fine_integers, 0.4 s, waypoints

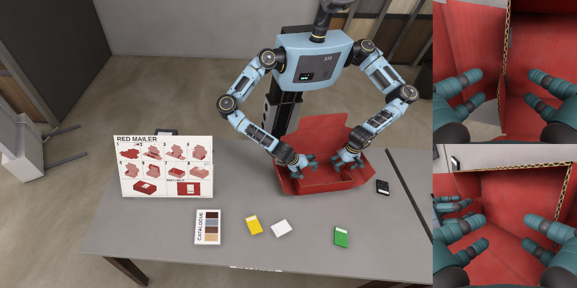R 466 -102 89, 4 69 -72, -2 -72 -69, 43, tips 19 -30 114, 19 30 114, -19 30 114, -19 -30 114. L 456 89 58, 0 6 -100, 0 -100 -6, 54, tips 19 35 118, 19 -35 118, -19 -35 118, -19 34 117. Base. Camera 1011 -606 986, -65 10 -75, 16 99 -1
46649,-10205,8866,-23795,473,-340,4350,1857,-2964,11385,1857,3005,11401,-1857,2994,11392,-1857,-2956,11392,45581,8907,5800,-30792,-8,-61,5386,1862,3512,11781,1857,-3494,11765,-1857,-3471,11779,-1857,3448,11735,0,0,0

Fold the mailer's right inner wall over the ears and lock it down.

46589,-10077,8226,-23542,486,-151,4945,1858,-2983,11390,1857,3968,11682,-1857,3094,11419,-1857,-2996,11341,47002,12073,14749,-33900,589,170,5406,1863,3456,11774,1857,-3527,11770,-1857,-3463,11736,-1857,3467,11764,-1,-3,-1
